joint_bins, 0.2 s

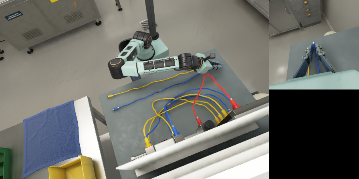R joints -126 -68 -77 117 -46 44 -24, 451 269 44, 10 76 -64, 99 -14 -1, 13. Torso joints 89. Camera 803 -270 934, -47 5 -88, 45 87 -19

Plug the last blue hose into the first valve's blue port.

137 145 136 125 133 123 146 0 128
